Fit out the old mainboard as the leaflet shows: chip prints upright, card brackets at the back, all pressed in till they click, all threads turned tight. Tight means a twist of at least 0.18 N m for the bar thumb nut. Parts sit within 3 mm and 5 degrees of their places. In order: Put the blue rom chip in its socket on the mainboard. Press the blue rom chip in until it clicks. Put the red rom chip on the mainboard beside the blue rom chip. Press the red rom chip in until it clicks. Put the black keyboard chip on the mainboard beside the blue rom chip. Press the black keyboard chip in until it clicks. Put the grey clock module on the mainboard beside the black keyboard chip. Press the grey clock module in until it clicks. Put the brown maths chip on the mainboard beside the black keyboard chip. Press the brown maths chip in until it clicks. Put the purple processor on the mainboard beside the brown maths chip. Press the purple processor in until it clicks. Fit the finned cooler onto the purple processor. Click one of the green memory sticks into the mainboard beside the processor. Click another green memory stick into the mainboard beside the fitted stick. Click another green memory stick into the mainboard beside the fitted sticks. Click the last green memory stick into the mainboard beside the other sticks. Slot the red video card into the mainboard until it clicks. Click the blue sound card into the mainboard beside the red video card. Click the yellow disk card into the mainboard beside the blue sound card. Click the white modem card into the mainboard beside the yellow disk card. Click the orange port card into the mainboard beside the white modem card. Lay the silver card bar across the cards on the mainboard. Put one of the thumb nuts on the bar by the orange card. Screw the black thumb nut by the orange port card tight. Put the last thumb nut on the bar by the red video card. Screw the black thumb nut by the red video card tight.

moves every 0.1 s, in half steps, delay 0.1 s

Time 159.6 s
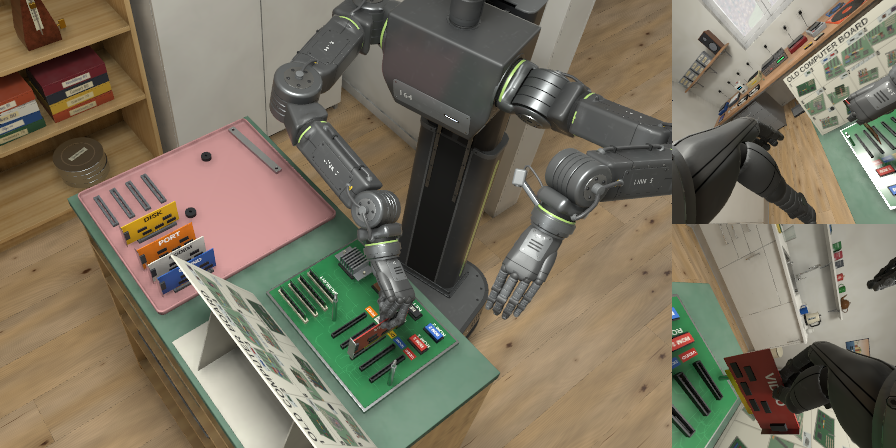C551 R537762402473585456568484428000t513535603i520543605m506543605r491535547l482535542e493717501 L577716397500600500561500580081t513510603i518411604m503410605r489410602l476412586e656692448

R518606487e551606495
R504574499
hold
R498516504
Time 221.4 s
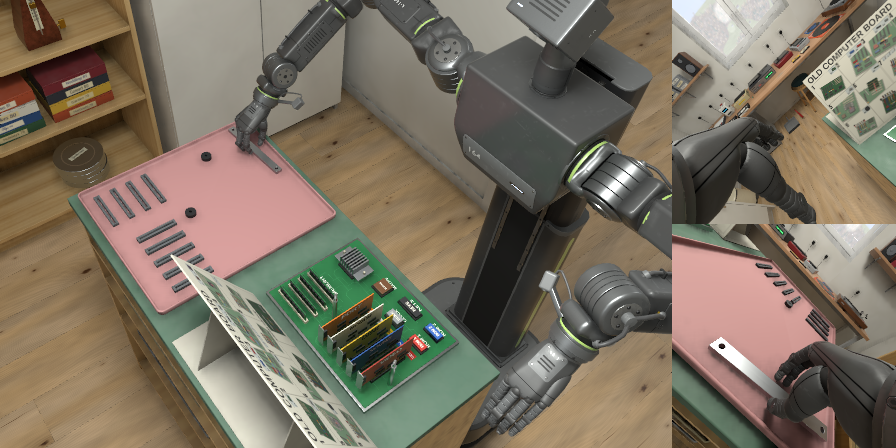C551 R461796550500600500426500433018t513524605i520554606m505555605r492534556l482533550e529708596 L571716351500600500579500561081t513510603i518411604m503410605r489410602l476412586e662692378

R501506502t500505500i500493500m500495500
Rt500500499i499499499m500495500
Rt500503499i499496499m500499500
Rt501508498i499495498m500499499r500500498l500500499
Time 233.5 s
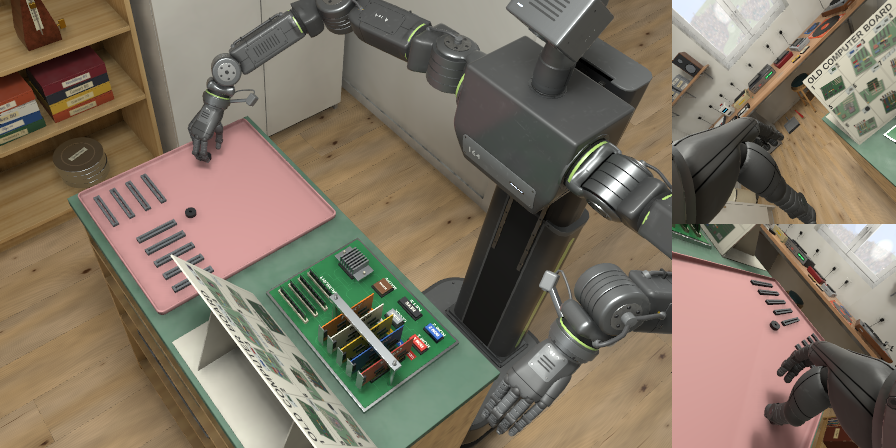C551 R435789539501600499446500416036t512515605i520563605m505563605r492533556l482532550e510715580 L571716351500600500579500561081t513510603i518411604m503410605r489410602l476412586e662692378

hold
hold
hold
R502498499501500502500
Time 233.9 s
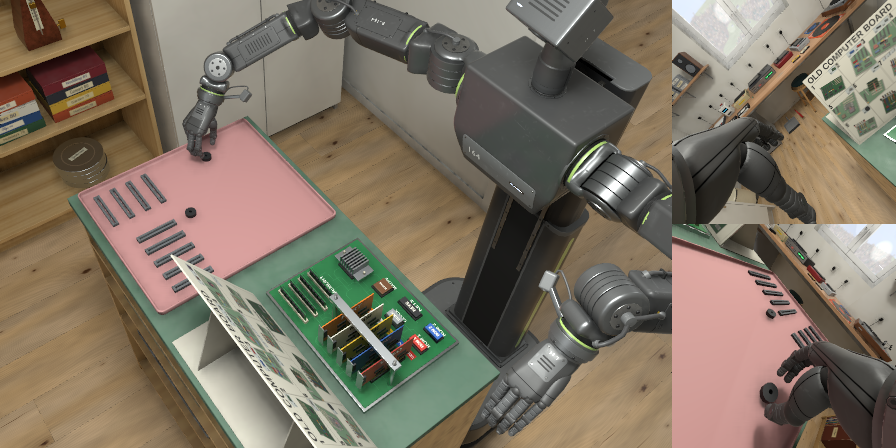C551 R433790542500600500446500416036t512515605i520563605m505563605r492533556l482532550e509716578 L571716351500600500579500561081t513510603i518411604m503410605r489410602l476412586e662692378

R502500499
hold
hold
R502504499
R499510496
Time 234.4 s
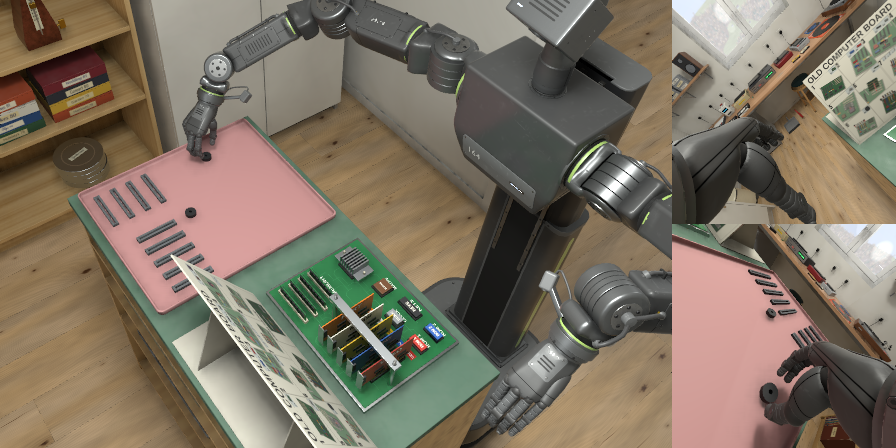C551 R433790542500600500446500416036t512515605i520563605m505563605r492533556l482532550e509716578 L571716351500600500579500561081t513510603i518411604m503410605r489410602l476412586e662692378

R499520496
R500528497t500504500i500498500m500497500
R501528502t500507500i500495500m500495500
R501526502m500495500
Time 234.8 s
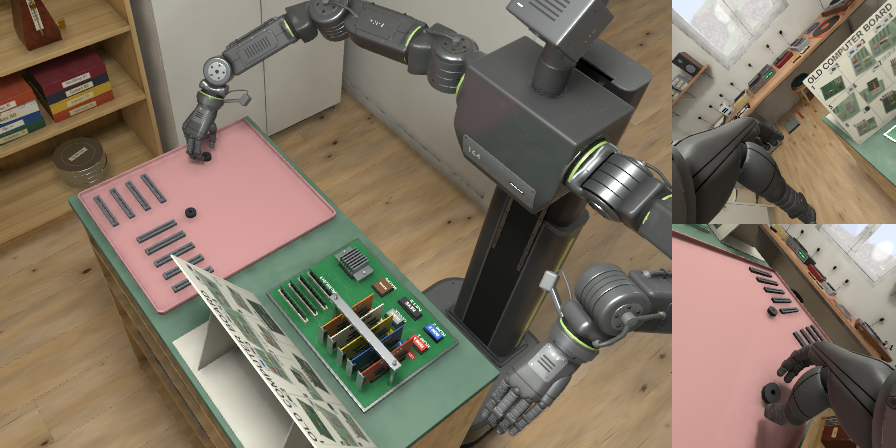C551 R432794541500600500446500416033t512517605i520562605m505562605r492533556l482532550e508717576 L571716351500600500579500561081t513510603i518411604m503410605r489410602l476412586e662692378

R503516500t500506500i500495500m500495500
Rt500506500i500495500m500495500
Ri500495500m500495500
Rt500501500i500501500m500494500
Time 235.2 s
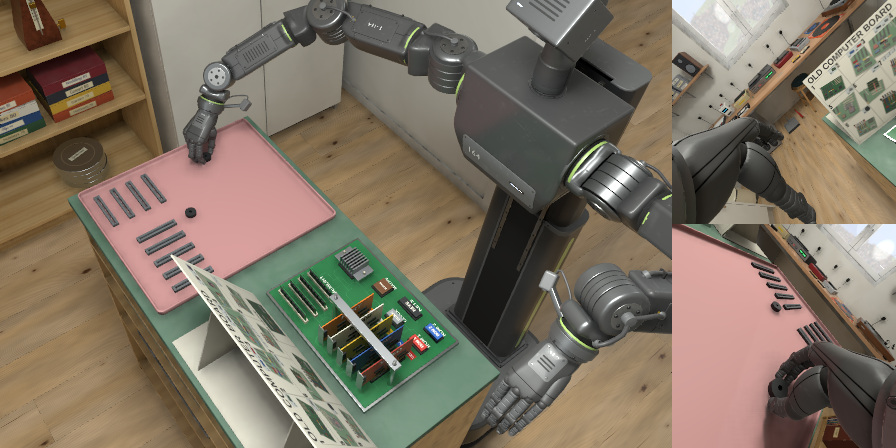C551 R432796541500600500447500416020t512523605i520557605m505556606r492533556l482532550e507718575 L571716351500600500579500561081t513510603i518411604m503410605r489410602l476412586e662692378

Rt501506498i500498499m500498499r500500499l500500499
Rt501508497i500497499m500498498r500500498l501500498
Rr500500497
Rt501506499m500497499l501500498
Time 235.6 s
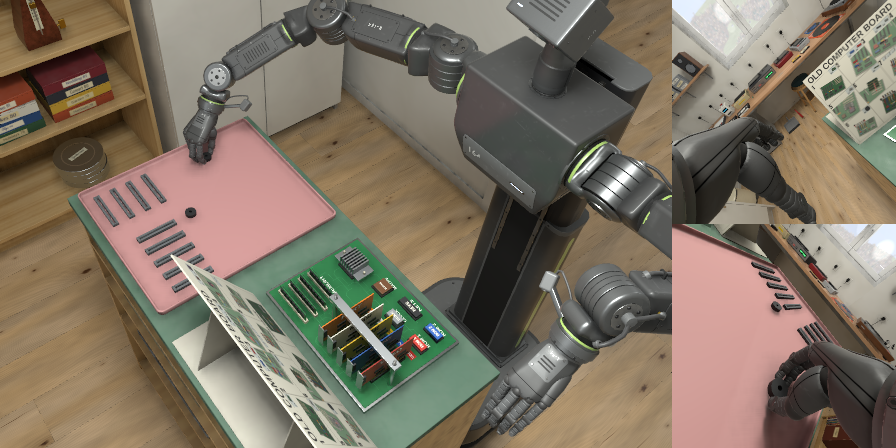C551 R432797541500600500446500416019t512524604i520556605m505555605r492533554l482532549e507718575 L571716351500600500579500561081t513510603i518411604m503410605r489410602l476412586e662692378

Rr500500498
Rl500501499
Rr499501499l500501499
R503498497
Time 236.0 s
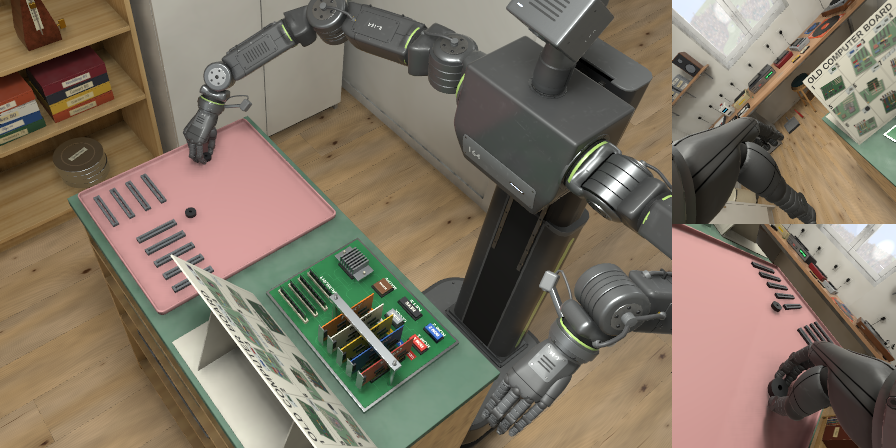C551 R432797541500600500446500416019t513524605i520556605m505555605r492534552l482533547e507718575 L571716351500600500579500561081t513510603i518411604m503410605r489410602l476412586e662692378

hold
hold
hold
R503492500
R505482496500498500500
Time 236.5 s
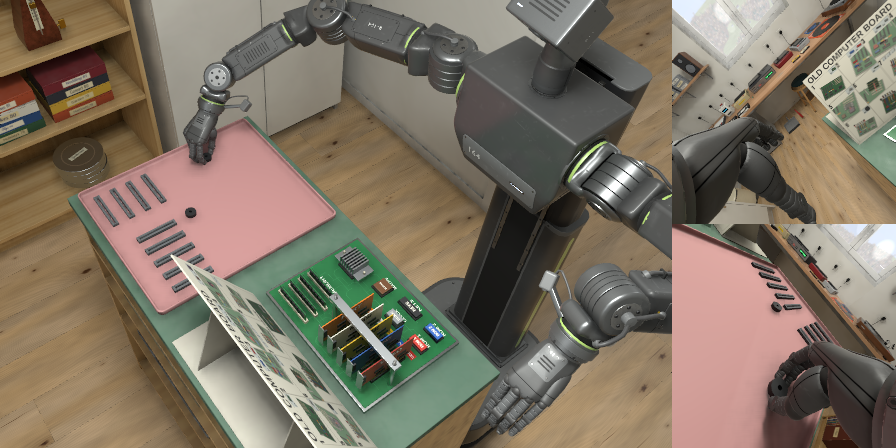C551 R432797541500600500446500416019t513524605i520556605m505555605r491534552l482534547e507718576 L571716351500600500579500561081t513510603i518411604m503410605r489410602l476412586e662692378

R515470481500496500500
R530460458500492500500
R553460427500482500500
R572462400500472500500
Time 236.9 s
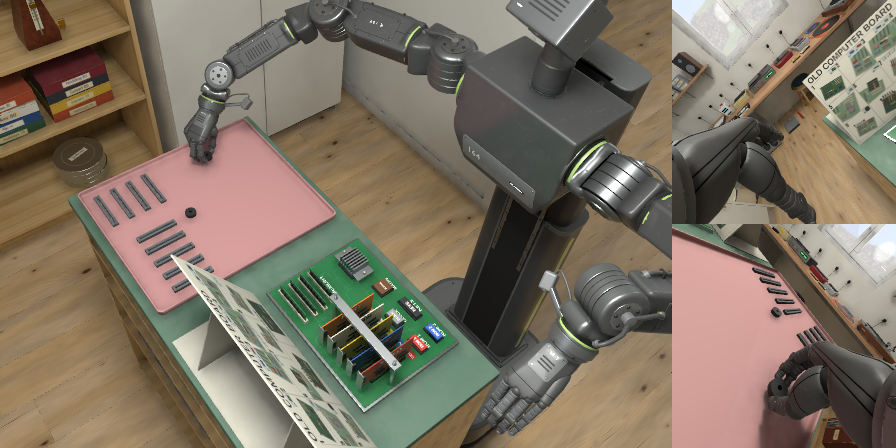C551 R435792538500600500449500414019t513524605i520556605m505555605r491534552l482534547e509716579 L571716351500600500579500561081t513510603i518411604m503410605r489410602l476412586e662692378

R586466379500462500500t500507498r500501499l500500499
R591466370499456498500t500508498i499496499
R595468366499450498500r500501498
R597468365500444497500
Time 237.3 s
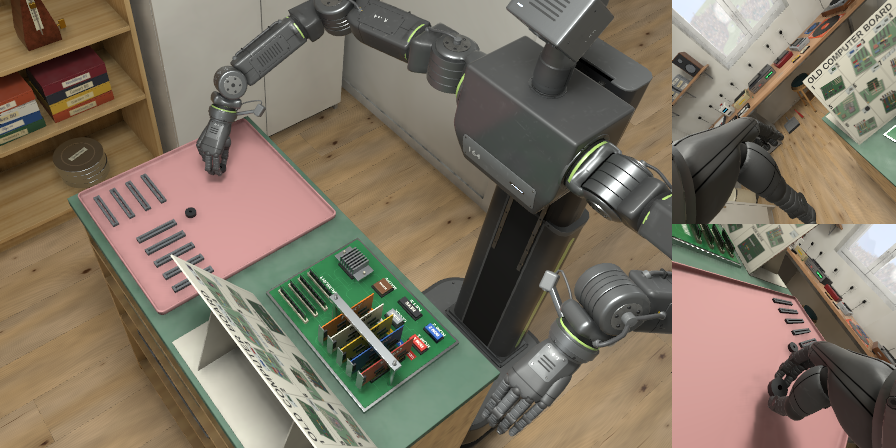C551 R447787520500600501466500406019t512524605i520556605m505555605r491535551l482534546e510715580 L571716351500600500579500561081t513510603i518411604m503410605r489410602l476412586e662692378

R597470365500440497500e470490463
R597470365500436497500e461488449
R597470365499434498500e456488438
R597470365499432498500e452488427
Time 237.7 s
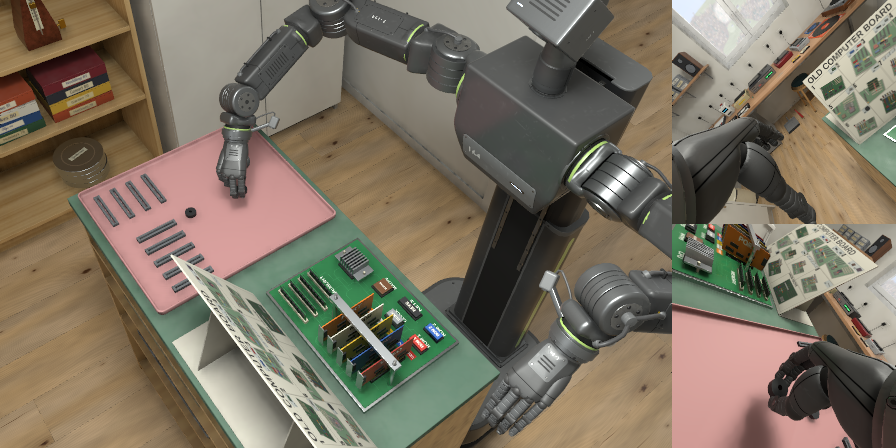C551 R463782496500600501501501400019t512524605i520556605m505555605r491535550l482534546e505713573 L571716351500600500579500561081t513510603i518411604m503410605r489410602l476412586e662692378

R597470365499432498500e452488415
R597470365500432497500
R595470366500434500500
R598470366500434500500
